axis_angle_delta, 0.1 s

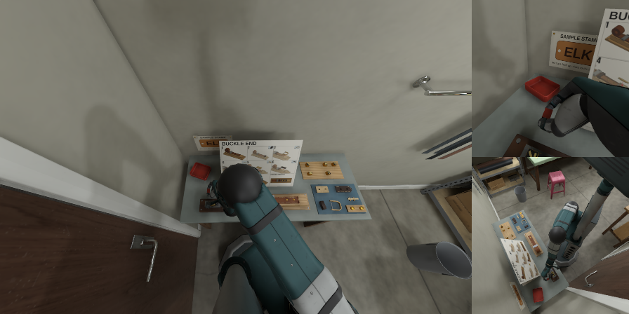R 10 533 71, -46 36 -81, 58 82 4, 7, tips 16 31 124, 16 62 125, 6 44 68. Base. Head 55 60. Camera -22 228 904, 29 41 -87, 82 -57 0

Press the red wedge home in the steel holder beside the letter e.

position: 0.2 -3.8 1.5; rotation: 0.98 -0.15 0.11 4.5; gripper: 0.0; thumb: 0.0 0.6 -0.1; index: 0.1 -0.5 -0.1; middle: 0.0 0.0 -0.2
head: -0.1 0.0
